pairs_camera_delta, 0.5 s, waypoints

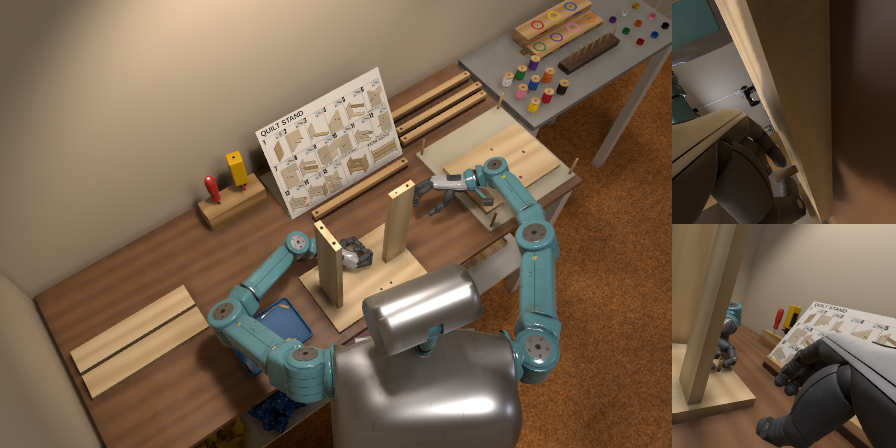R 253 -50 1749, -52 68 52, -85 -48 -22, 39, tips 16 20 124, 21 73 125, 4 74 126. L 86 63 1758, 66 -37 65, -70 -62 36, 7, tips 17 -31 107, 18 -62 108, 7 -44 72. Base. Camera 2397, -2 -51 -86

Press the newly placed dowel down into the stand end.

R: position x=+0 y=+0 z=+0 grip=+1 thumb thumb_x=+0 thumb_y=+0 thumb_z=+0 index index_x=+0 index_y=+0 index_z=+0 | L: position x=-10 y=+5 z=-13 rotation rx=+0.3 ry=+0.0 rz=+0.0 grip=-1 thumb thumb_x=+0 thumb_y=+0 thumb_z=+0 index index_x=+0 index_y=+0 index_z=+0 middle middle_x=+0 middle_y=+1 middle_z=+2 | base forward=+0 left=-1 turn_left=+0.0
